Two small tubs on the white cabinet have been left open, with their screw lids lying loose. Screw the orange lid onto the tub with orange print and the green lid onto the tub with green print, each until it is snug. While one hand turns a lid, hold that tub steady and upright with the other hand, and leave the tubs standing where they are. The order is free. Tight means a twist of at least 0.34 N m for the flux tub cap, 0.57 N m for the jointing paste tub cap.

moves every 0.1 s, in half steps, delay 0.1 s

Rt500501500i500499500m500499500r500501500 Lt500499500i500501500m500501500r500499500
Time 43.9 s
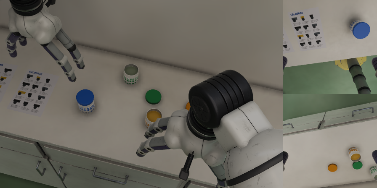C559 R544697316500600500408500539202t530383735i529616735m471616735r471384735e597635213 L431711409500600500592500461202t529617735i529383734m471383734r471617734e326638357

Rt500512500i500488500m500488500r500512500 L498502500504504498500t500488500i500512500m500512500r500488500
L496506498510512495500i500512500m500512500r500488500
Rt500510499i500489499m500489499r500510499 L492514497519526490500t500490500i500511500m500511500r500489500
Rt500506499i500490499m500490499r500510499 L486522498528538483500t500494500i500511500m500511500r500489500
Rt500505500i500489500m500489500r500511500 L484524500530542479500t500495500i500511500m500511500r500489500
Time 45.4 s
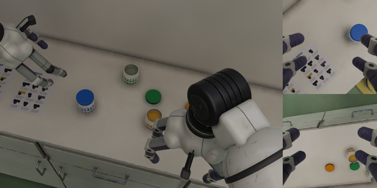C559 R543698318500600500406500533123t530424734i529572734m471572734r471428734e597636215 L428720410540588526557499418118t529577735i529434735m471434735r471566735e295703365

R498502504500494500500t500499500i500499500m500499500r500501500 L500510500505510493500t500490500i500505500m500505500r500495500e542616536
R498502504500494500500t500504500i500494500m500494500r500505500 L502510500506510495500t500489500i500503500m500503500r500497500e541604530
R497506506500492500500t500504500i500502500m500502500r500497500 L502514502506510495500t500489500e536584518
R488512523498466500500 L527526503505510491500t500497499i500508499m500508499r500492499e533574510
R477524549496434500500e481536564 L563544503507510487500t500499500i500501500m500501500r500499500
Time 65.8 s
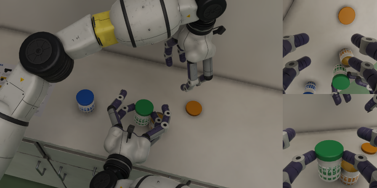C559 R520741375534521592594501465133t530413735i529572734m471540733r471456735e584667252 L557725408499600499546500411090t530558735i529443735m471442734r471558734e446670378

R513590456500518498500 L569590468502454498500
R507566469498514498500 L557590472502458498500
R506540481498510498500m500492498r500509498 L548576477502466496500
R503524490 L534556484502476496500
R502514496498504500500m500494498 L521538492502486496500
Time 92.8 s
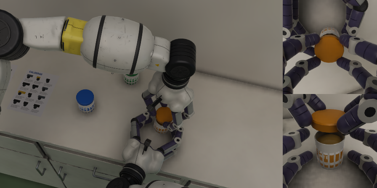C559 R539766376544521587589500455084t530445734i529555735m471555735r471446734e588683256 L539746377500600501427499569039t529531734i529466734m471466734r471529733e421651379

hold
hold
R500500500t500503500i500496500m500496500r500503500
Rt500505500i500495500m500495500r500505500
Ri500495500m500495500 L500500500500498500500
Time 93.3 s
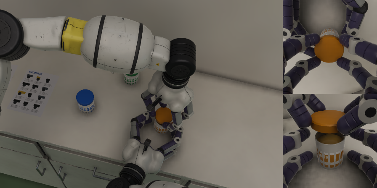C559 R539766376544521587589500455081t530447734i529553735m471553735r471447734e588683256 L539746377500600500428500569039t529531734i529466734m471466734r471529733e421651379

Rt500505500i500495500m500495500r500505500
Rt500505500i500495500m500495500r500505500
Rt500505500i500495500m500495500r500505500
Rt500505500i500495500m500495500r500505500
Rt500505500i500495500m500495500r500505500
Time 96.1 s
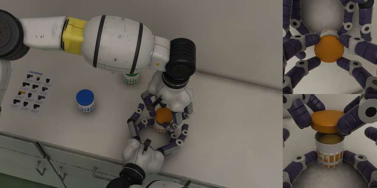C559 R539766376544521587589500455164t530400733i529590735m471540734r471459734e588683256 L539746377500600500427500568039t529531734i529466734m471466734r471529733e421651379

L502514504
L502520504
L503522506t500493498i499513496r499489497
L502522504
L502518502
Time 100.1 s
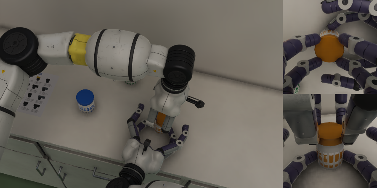C559 R539766375544521587589499455166t530400733i529591735m471540734r471459734e588683256 L539753377500600500455500410037t531530733i529468733m471470733r471528733e423685393

L498510500498534500500t498480492i501532487m501525492r501470488
L500510502498532500500
L500510500498532500500e498506502
L498510500500528498500e496502502
L500510500498522498500
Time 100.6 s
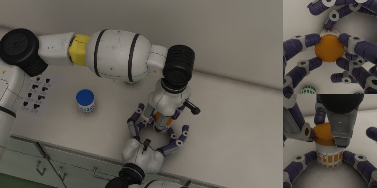C559 R539766375545521587589500454166t530400733i529591735m471539733r471458735e587683256 L539753377500600500433500426037t531530733i529468733m471470733r471528733e423686393

L500510500498518500500
R500500500500500500500 L500500500500496500500
hold
hold
hold
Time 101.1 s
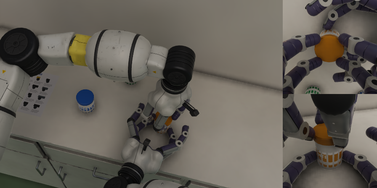C559 R538766375546521586588500453166t530400733i529591735m471540733r471459734e587683257 L539753377500600501429501429037t530530733i529468733m471470733r471527733e423685393

L500502502
Lt499488495i501520493m501515495r501482493
L500500500498500500500t500498499i500504499m500503499r500497499
L500500500t500502500i500498500m500498500r500502500
L500498500t500503500i500496500m500496500r500503500
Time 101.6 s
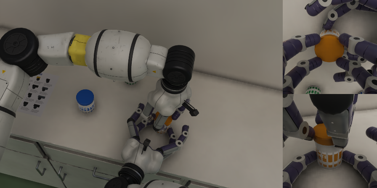C559 R538766375545521587589500454166t530400733i529591735m471539733r471459734e587683256 L539753377500600501429500430038t531531733i529467734m471469733r471528733e423685393

L500492500t499508500i500492500m500492500r500510500
L500478500t499523501i500478500m500477501r500526501
L500456500t499526501i500478501m500475501r500527501
L500424500t499516501i500486501m500483501r500518501
L498402502i500495500
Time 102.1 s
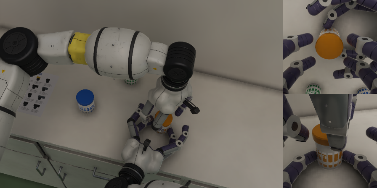C559 R539766375545521587589500454166t530400733i529591735m471540733r471459734e587683256 L539749377500600500429500430081t530553734i529447734m471449734r471551734e423684393

L491390507t500499500m500499500e504442481
L477392515e485422477
L457406529500500502500e464424482
R498500502 L436418543e443438490
R494496505500504500500 L422434555e425448496
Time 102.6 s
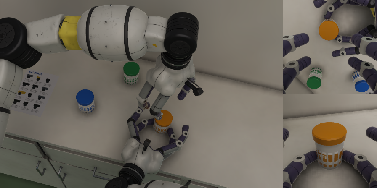C559 R539766375545521587589500454166t530400733i529591735m471539733r471459734e587683256 L534723380500600500429500430090t529558735i529442734m471442734r471558735e420668388

R485492506500508500500 L418452555e424468502
R473492511500516500500 L423464551e432482505
R465494514500522500500 L434472543e444480500
R460498519500524500500 L455480531e461474494
R465504514500522500500 L475488515e481480492
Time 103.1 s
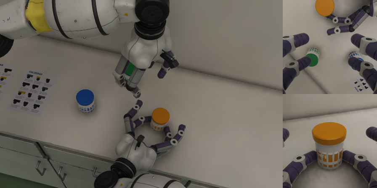C559 R534765377553521582584500446166t530400733i529591735m471539733r471459734e579685262 L515710393500600500429500430090t529557735i529442734m471442734r471558735e401660389

R477506509502514500500 L492494505e495488494
R486508504502508500500
R494502501
hold
R500500500500498500500
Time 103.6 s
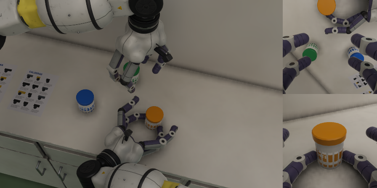C559 R529766379563521575577500436166t530400733i529591735m471539733r471459734e568691269 L511709395499600500429500430090t529557735i529442734m471442734r471558735e399657388

hold
Rt500494500i500514497m500511501r500488501
Rm500513502r500487502
Rt500494500i500514497m500513502r500486502
Rt500494500i500514496m500514502r500486502
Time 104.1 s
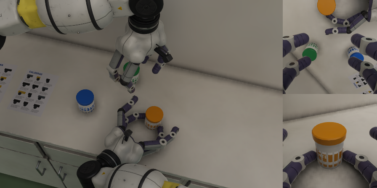C559 R529766379562521575577500436181t530395733i529601733m471546734r471452735e569690269 L511708395499600500429500430090t529557735i529442734m471442734r471558735e399657388

Rt500493499i500514496m500513501r500488500
Rt500493498i500514495m500512500r500490499
Rt500492499i500514495m500511500r500491499
Rt500494499i500513494m500510499r500491499
Rt500494499i500513494m500510499r500491499
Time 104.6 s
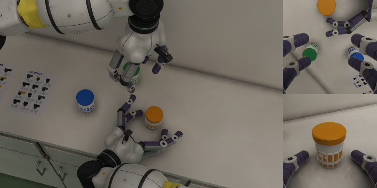C559 R529766379562521576577500437202t530384732i529622726m471565736r471434736e569690269 L511709395499600500429500430090t529557735i529442734m471442734r471558735e399657388

Rt500493498i500510496
Rt500493498i500507497
Rt500494498i500505498
Rt500494498i500505498
R498496498t500494498
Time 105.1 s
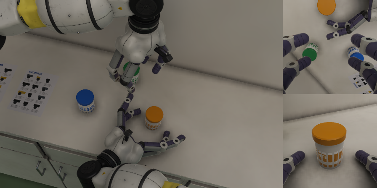C559 R529766379562521576577500437202t530373729i529637720m471575735r471426735e569690269 L511709395499600500429500430090t529557735i529442734m471442734r471558735e399657388

R495484494t500494498i500504499
R491462487t500494498i500504499
R483434478t500494497i500504499
R475414471t500493496i500505498
R472402469t500493496i500505497
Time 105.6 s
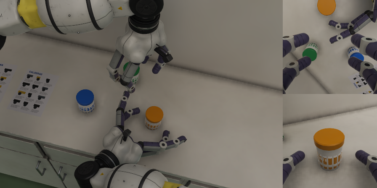C559 R527759376562521576578500437202t530363726i529644718m471575735r471425735e569686267 L511709395499600500429500430090t529557735i529442734m471442734r471558735e399657388

R472404469i500506497e488434483
R475416471t500496498i500505497e474418481
R479428474i500504498e468420481
R484452482i500504497e472442487
R493474491i500504498e479464492
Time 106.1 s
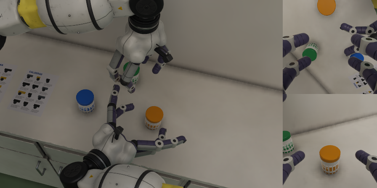C559 R521736368561521576578500437202t530354721i529652714m471575735r471425735e567667262 L511708395499600500429499430090t529557735i529442734m471442734r471558735e399657388

R498490498t500501500i500504498
R498496500i500503498
Rt500501500i500504497
Ri500505497
Ri500503498
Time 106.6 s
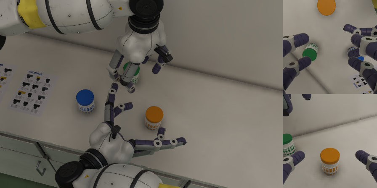C559 R520732367562521576577500437202t530355721i529658710m471575735r471425735e564662261 L511708395499600500429500430090t529557735i529442734m471442734r471558735e399657388

Rt500501500i500503498
hold
hold
hold
hold
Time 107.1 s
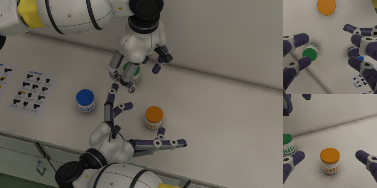C559 R520732367562521576577500436202t530356721i529664706m471575735r471425735e564662261 L511709395499600500429500430090t529557735i529442734m471442734r471558735e399657388

hold
Rt500501501
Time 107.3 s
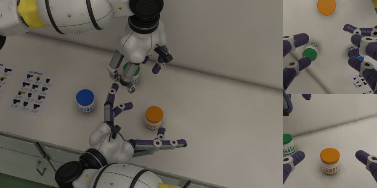C559 R520732367562521576577500436202t530356721i529664706m471575735r471425735e564662261 L511708395499600500429500430090t529557735i529442734m471442734r471558735e399657388

hold
hold
hold
Rt500499500
hold
hold
Rt500499499
hold
hold
Rt500501500
done
